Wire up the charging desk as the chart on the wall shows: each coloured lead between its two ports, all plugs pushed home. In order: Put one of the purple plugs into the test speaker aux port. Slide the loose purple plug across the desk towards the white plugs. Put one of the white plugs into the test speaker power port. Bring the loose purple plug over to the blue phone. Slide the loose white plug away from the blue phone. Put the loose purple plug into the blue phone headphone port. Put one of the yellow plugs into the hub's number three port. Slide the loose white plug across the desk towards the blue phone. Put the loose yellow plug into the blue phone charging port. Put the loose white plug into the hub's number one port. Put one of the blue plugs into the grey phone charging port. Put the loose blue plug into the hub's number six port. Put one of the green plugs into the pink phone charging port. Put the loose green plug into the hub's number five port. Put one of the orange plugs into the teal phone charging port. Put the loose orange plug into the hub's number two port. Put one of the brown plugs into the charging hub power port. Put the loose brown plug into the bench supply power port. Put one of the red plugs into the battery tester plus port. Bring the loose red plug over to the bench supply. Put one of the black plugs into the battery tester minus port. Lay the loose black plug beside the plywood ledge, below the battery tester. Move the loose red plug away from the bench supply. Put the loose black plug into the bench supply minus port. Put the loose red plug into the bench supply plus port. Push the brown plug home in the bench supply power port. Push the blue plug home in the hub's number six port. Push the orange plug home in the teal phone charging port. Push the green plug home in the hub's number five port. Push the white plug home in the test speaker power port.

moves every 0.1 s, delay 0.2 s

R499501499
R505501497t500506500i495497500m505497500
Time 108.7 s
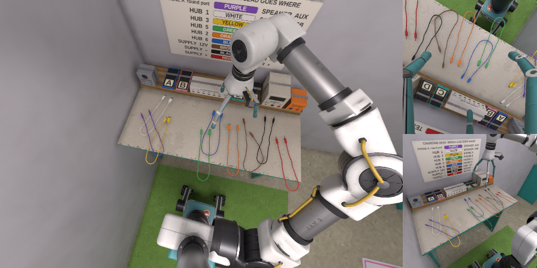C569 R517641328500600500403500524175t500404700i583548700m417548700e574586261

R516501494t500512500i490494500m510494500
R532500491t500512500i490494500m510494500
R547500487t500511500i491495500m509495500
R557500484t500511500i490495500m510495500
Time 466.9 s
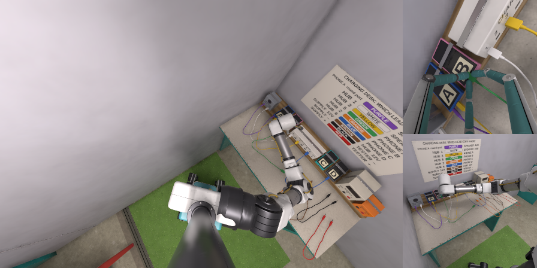C569 R641771369544585528428552454008t500492698i511504699m489505699e610718258

R496504497t500493501i502504500m498503500
R495503497i502504501m498503501
R495503497t500492501i506505501m495505501
R495503497500500499500t500495500i505503500m496503500
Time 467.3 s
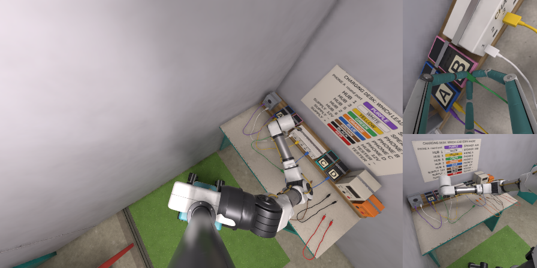C569 R640773368544586528428552454017t500485699i512507699m487507699e610719257

R496504497503500494500t500497500i503501500
R496505497507500489500
R496507497510499485500
R496506498510499484500
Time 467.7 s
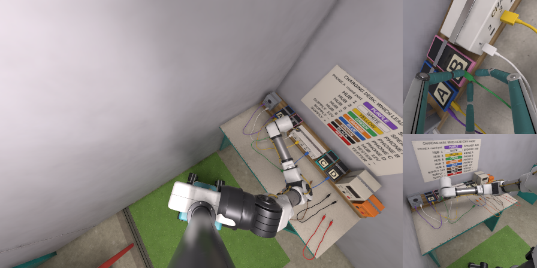C569 R639774368548582530430557456027t500480699i517510700m483510699e609720255

R497505498508499488500t500501500
hold
hold
R498500500500500499500
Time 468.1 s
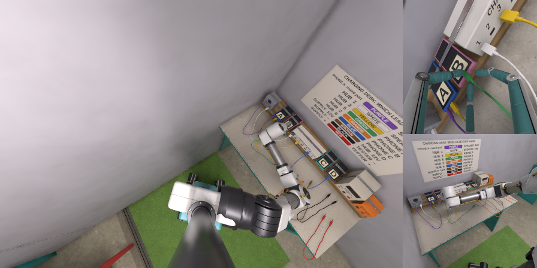C569 R639775368559572538440570462027t500480699i517510700m483510699e608723251

hold
R498500500t500501500
hold
R499502499502500497500t500500501i495497500m503498500
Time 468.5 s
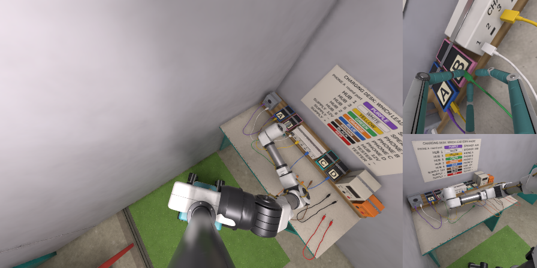C569 R639774368559571538440570462026t500480699i517510700m483510699e608723251

R499503499505500493500t500499500
R498505498508500488500t500500499i495497500m503498501
R497506498509500485500i495497500m503498501
R497506498510500484500i495497500m504497500
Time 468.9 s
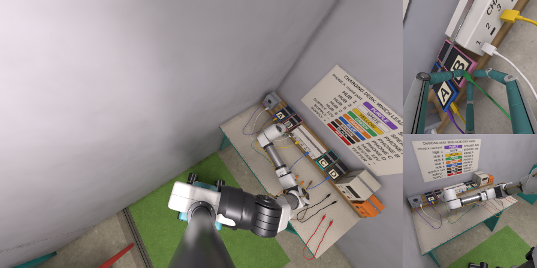C569 R639775368564566541445575465021t500480700i512507700m486508699e607725249

R496507499510500484500t500499501i495497500m505497500
R497505499509500487500i495497500m505497500
Ri495497500m505497500
Ri496498500m505497500
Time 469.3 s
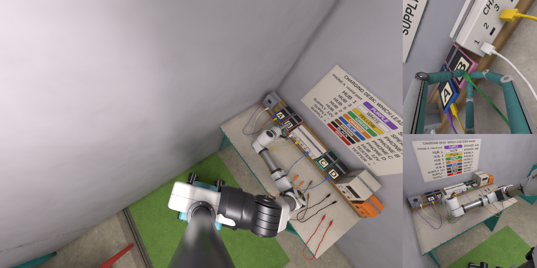C569 R639776368574549547459587474012t500479700i506503700m491505700e603729247

R499500500m505497500
Rt500507498i492495497m507496497
R500499500t500513496i485491493m513492493
R495498497502500497500t500514496i483490492m515492492
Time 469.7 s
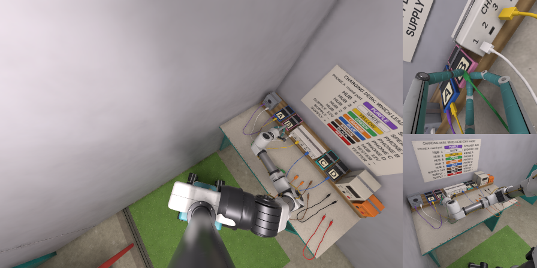C569 R639776368575546548461589476008t500480700i505503700m495502700e603729247

R487498492504500493500t500507498i490495495m509496496
R479502488506500490500i490495496
R476507487507500489500t500506498i489494495m510496496
R480508491506500491500t500508498i487493495m512495495
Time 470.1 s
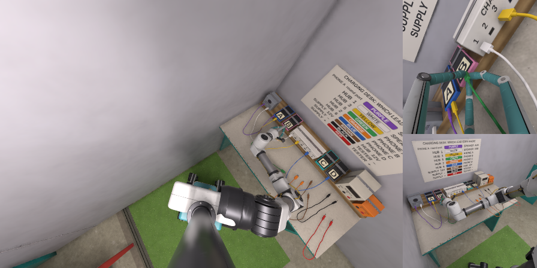C569 R636775367577540549467592479004t500484699i503501699m495501699e601730245

Rt500509497i486493493m513494494
R494503498t500510497i485492493m515493494
Rt500511497i483491492m516492493
Rt500512496i482490491m517492492
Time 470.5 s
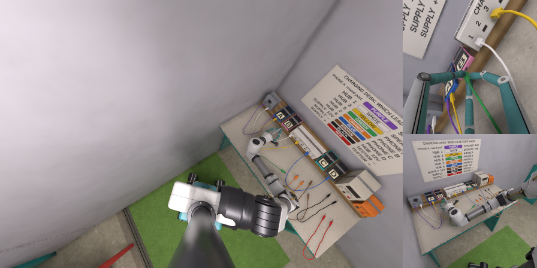C569 R632776365580531551474595484003t500484698i503501699m495501699e598733244

R499500499
R500501499500500499500t500514496i479489490m520490491
R504504501501500496500t500515495i478488489m521489490
R508508502502500494500t500516495i477487488m523489489
R509508504502500494500t500517494i476486487m524488488
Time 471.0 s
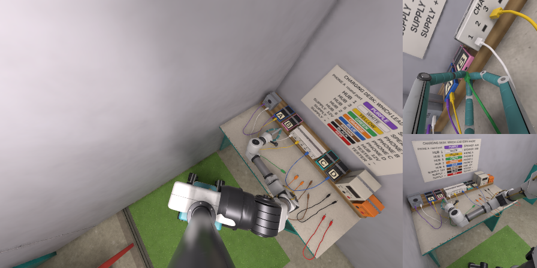C569 R632777365580530551474595484002t500485698i503501699m495501699e598733244

R509506504502499495500i474486486m525487487
Rt500519493i473485485m526486486
Ri472484484m528485485
Rt500520492i471483483m529485484
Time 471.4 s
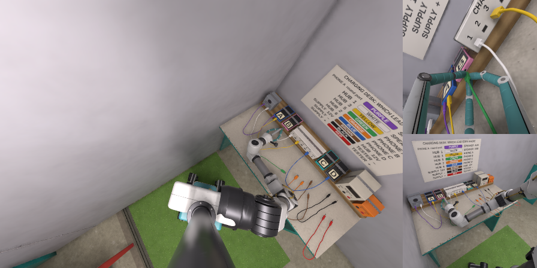C569 R635779366582524552480597486002t500485698i503501699m495501699e597734246

Rt500521491i470483482m530484483
Rt500522491i468482481m531483482
Rt500523491i467481480m532483481
R500500500500501500500t500524491i466480480m534482481
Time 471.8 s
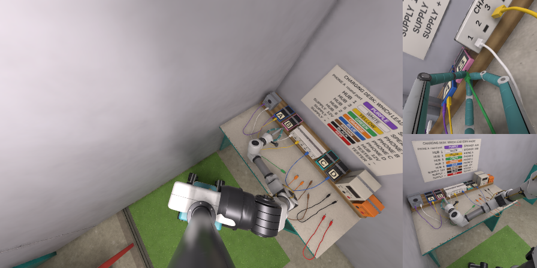C569 R636778366582523552481597486001t500486697i502501699m495501699e598734246

R501500502501501500500t500525490i465480478m535481479
R502500503t500526489i464479477m536480478
R503500503
hold
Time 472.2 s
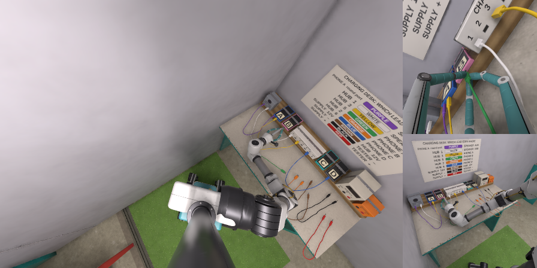C569 R636778367582523552481597487001t500486697i502501699m496501699e597734247

R502501501
R502501501
R504500502
R505500503
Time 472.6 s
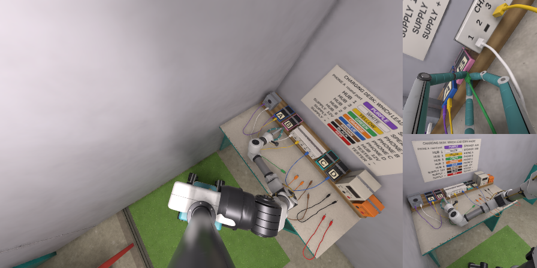C569 R637778367582523552481597487001t500487697i502502699m496501699e597734247

R506499504t500525490
R507500504
R509500504
R510500504
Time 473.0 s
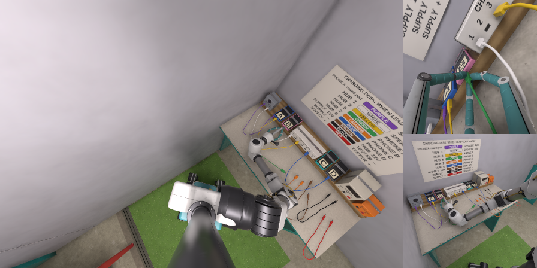C569 R638778368582523552481597487001t500488697i502502699m495502699e598733248

R511499505
R510500505500501501500
hold
hold
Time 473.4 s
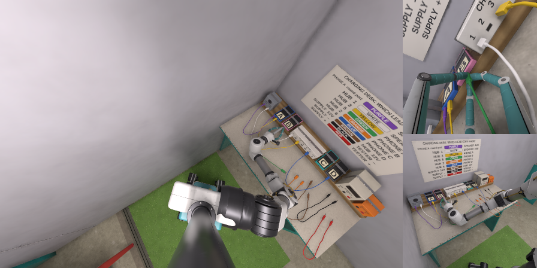C569 R640778369582523552481597487000t500489696i502503699m496503699e599733249

hold
R504501501t500517494i472482484m528484485
R501501499t500506498i490494496m510494496
R498501498t500499500i501500500m499500500
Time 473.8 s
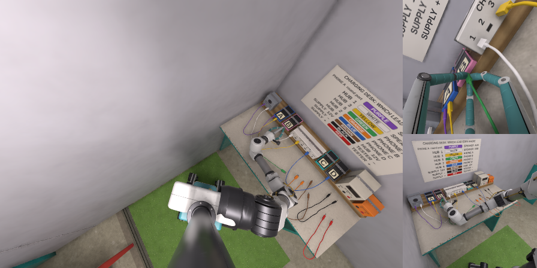C569 R641778369582524552480597487001t500489696i502503699m496503699e599733249

R495500496t500499500i501501500m499501500
R487500491t500499500i501501500m499501500
R480499487t500499500i501501499m499501499
R475493484497500505500t500498500i502501499m499501499
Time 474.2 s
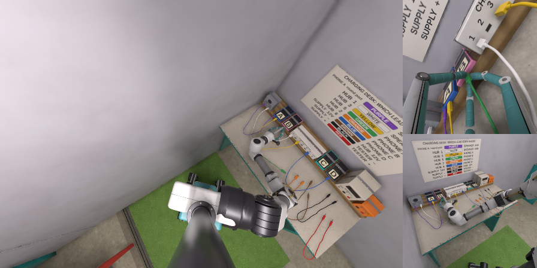C569 R638778368582524551480597487006t500486696i504505700m493505700e598733247

R475484485494500510500
R479474488492500514500t500497501i503501500m497501500
R483469488490500515500t500494502i509504500m491504500
R487468478491499513500t500493502i512505500m490505500
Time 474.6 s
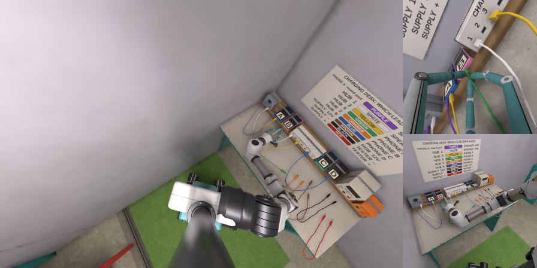C569 R630775363580534550471594482011t500483696i507506699m491506699e599733243

R489471464492499512500t500496502i509504500m493504500
R489476450492499511500i504501500m498501500
R489479443492499511500t500502501
R489485440492498511500t500503500
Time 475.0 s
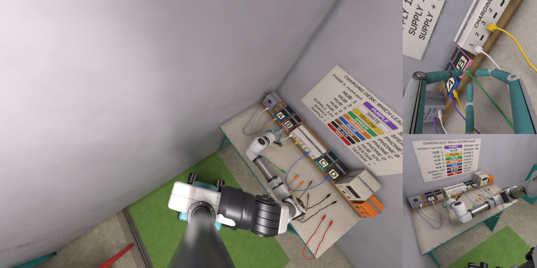C569 R626766353573550547458587473030t500477699i518511699m482510699e605728234

R489491438492498511500t500502500
R489495437492498511500
R489497437492499511500
R489497437492499511500e525444456
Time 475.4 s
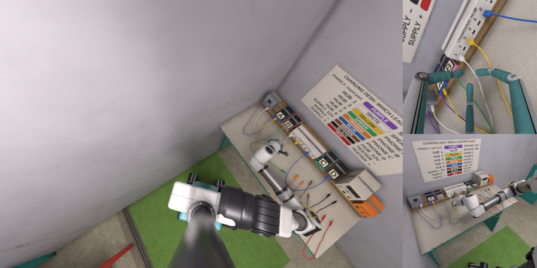C569 R623763332564563544448578464028t500480699i518510699m482510699e614717219

R489499438492499511500
R489502444492499510500e526430469
R489505451493499509500e524429480
R490510457494499508500e513445479
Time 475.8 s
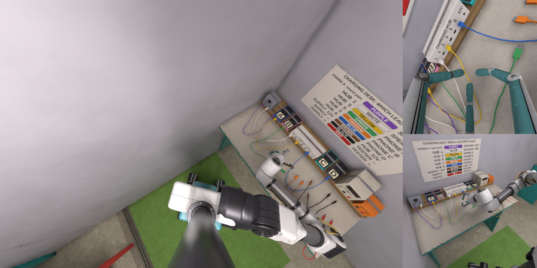C569 R619763312555574539440567457028t500480699i518510699m482510699e622697205

R490517457493499508500e500464469
R491523457493499509500e482489455
R492523462494499508500e472505451
R495519470496499506500e469512456
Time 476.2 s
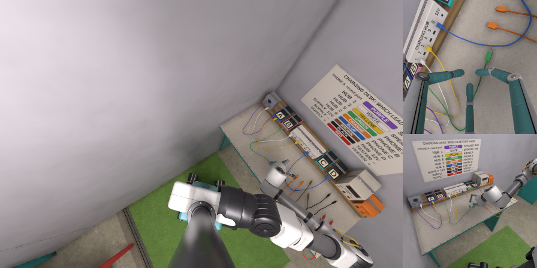C569 R615768297546582534434557451028t500480699i518510699m482510699e623684196

R497512483e478510471
R498506492498500501500e489505485
R498503498499500500500
hold
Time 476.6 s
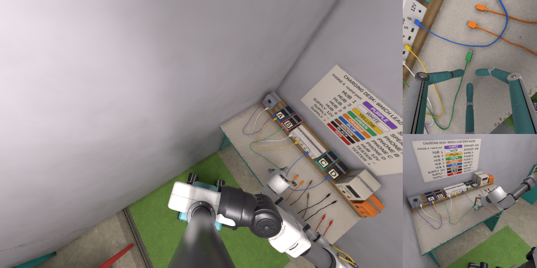C569 R614773289541586531432552448028t500480699i518510699m482510699e616687186

hold
R499501501
R499501501
hold
R499502502
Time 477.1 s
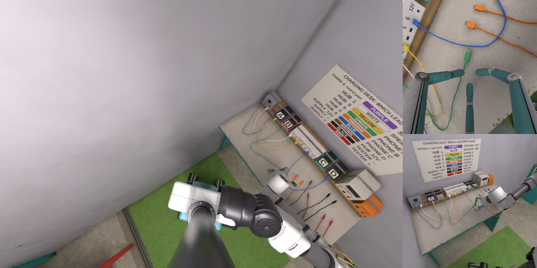C569 R614773289541586531432551448028t500480699i518510699m482510699e615688186

hold
R498502502
R498502502
hold
hold
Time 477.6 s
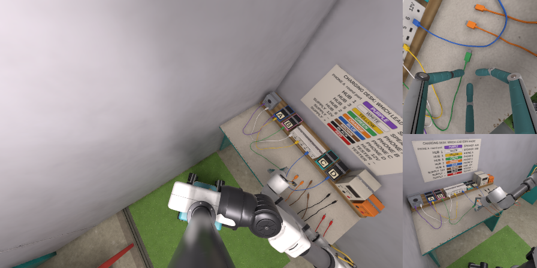C569 R614774289541586531432551448028t500480699i518510699m482510699e616688186

hold
R500501502500508500500
R502502503500515500500
R504503505500521500500
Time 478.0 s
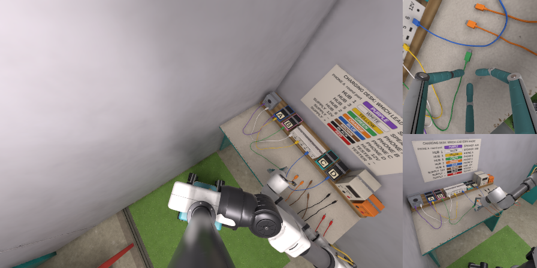C569 R614774289542586530431551449028t500480699i518510699m482510699e616689187

R504504505500523500500
R504504505500524500500
R504504504500524500500
R505503505500524500500
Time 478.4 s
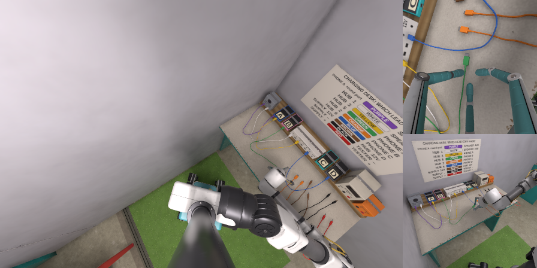C569 R616775290548586519420552468028t500480699i518510699m482510699e615699194

R505503505500524500500
R505503505500524500500
R505503505500523500500
R505503505500523500500
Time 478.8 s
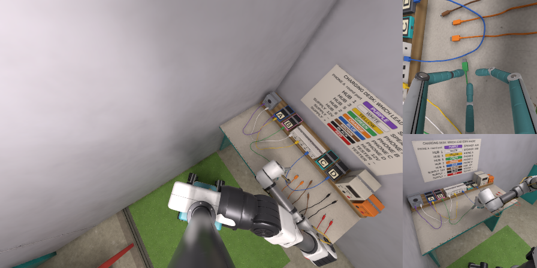C569 R619775291551586505415551492028t500480699i518510699m482510699e611712201

R505503505500523500500e483531525
R505503505500524500500e486527526
R505503505500524500500e504507529
R506503505500524500500e527481532
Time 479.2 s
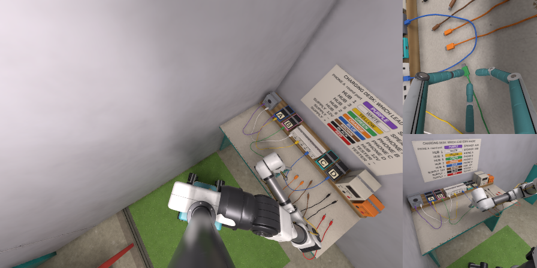C569 R621776291550586492415551515028t500480699i518510699m482510699e605722210

R507503504499523499500e540465532
R508503503499524500500e539462531
R508503503500523500500e530468527
R511504504500522501500e518480521
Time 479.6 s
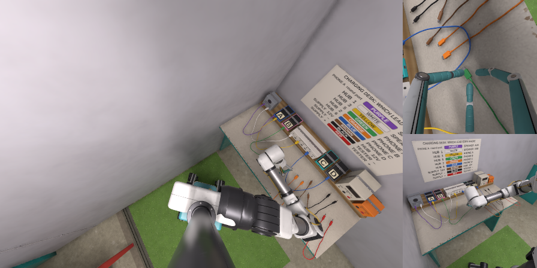C569 R623778292547585478423552537028t500480699i518510699m482510699e614716221

R513508504501519501500e509490515
R514516504e507492510
R511522503500506500500e508491507
R507520502e508489505
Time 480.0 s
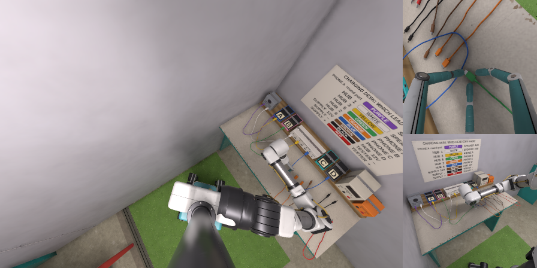C569 R627780292540586468433551553028t500480699i518510699m482510699e619712227

R502514501t500502500i498499500m502499500e507489503
R500507500501500500500t500504500i496498500m504498500
R499505499t500504501m503499501
R499505499t500504501i496500501m503500501
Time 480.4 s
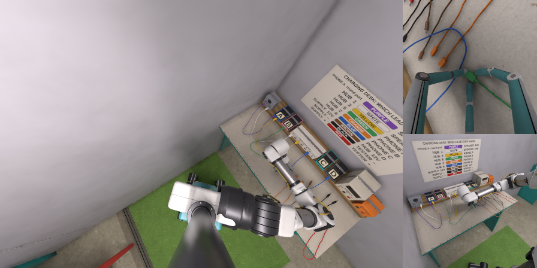C569 R629785293540586467434552554023t500482699i516507699m484508699e621709229

R499505499t500505500i496500501m503500501
Ri496500501m504500501
Rt500504498i495500499m505500499
R500503498
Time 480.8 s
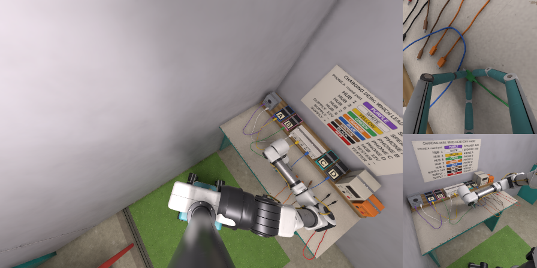C569 R629785294540586468434551555014t500488700i513504699m487505699e621709229

R500501498t500502499
R499497498
R499492498e508488500
R499486499e512480502
R499481500e515474504
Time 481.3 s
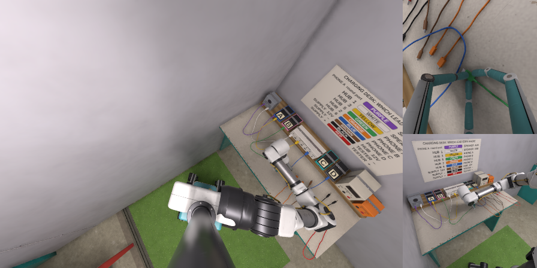C569 R629785293540586467434551555012t500490698i513505699m487505699e621708229

R499485499e512479503
hold
R498498499
hold
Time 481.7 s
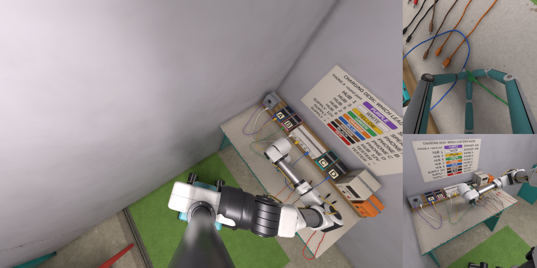C569 R629780293540586468434551554012t500491698i513505699m487506699e625702230

hold
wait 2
R499499498
hold
hold
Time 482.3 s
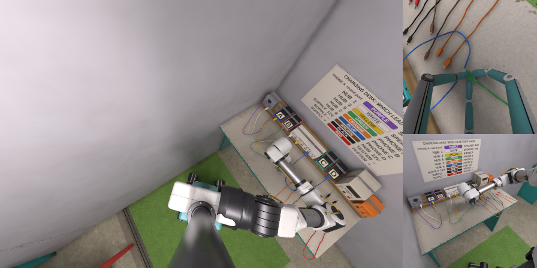C569 R629779293540586468434551555012t500491698i513505699m487506699e625702230

hold
hold
R498488499e507485500
R499476499500499500500e512474500
R500465500500493500500e515466498
